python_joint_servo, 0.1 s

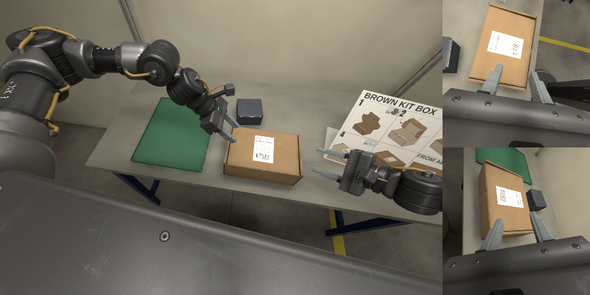R joints 54 75 -84 134 -13 -11 11, 423 -213 225, 45 74 -50, 70 4 71, 50. L joints 84 37 -93 119 -47 -2 81, 460 57 233, 4 -64 -77, -100 -6 0, 50. Torso joints 878. Base. Head 14 59. Camera 116 16 698, 51 12 -85, 24 -97 0
right.servo_j([0.945, 1.303, -1.472, 2.345, -0.223, -0.183, 0.184])
right.gripper.move(0.050)
left.servo_j([1.469, 0.653, -1.620, 2.073, -0.816, -0.034, 1.422])
left.gripper.move(0.050)
torso.move(0.878)
base.move(0.000, 0.000, 0.000)
head.move(0.237, 1.022)

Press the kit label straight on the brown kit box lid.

finish()
